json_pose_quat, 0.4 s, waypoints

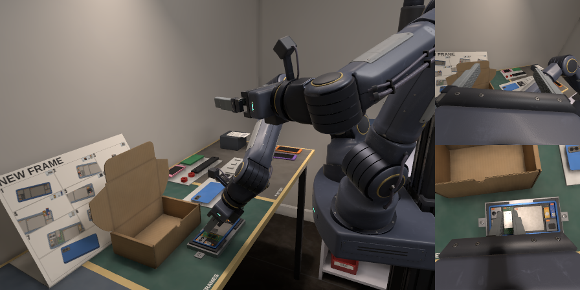R 470 219 56, 57 -15 -81, -25 -97 0, 17. L 349 315 448, 69 -72 -7, -71 -70 10, 110. Camera 243 918 549, 26 -91 -32, -97 -26 -4
{"right": {"position": [0.470, 0.219, 0.056], "rotation": [0.040, 0.944, -0.119, 0.304], "gripper": 0.017}, "left": {"position": [0.349, 0.315, 0.448], "rotation": [0.298, 0.688, -0.252, 0.612], "gripper": 0.110}}

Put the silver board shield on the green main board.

{"right": {"position": [0.471, 0.219, 0.054], "rotation": [0.039, 0.944, -0.118, 0.305], "gripper": 0.014}, "left": {"rotation": [0.297, 0.688, -0.252, 0.613]}}
